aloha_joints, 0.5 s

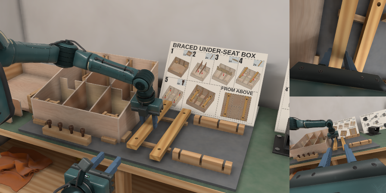R joints 18 52 -62 125 -75 -10 -65, 385 -29 181, 58 82 0, 82 -58 0, 40. L joints 68 42 -83 72 62 -77 89, 572 330 61, 15 21 -97, 82 -57 1, 37. Torso joints 500. Base. Camera 331 -756 723, 18 88 -44, 98 -20 1
[1.194, 0.729, -1.442, 1.260, 1.077, -1.348, 1.555, 0.34, 0.319, 0.901, -1.081, 2.180, -1.312, -0.183, -1.138, 0.36, 0.500, 0.000, 0.000, 0.000]

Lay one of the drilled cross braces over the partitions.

[1.382, 0.796, -1.428, 1.439, 1.064, -1.571, 1.595, 0.00, 0.315, 0.900, -1.078, 2.179, -1.319, -0.181, -1.133, 0.36, 0.500, 0.000, 0.000, 0.000]
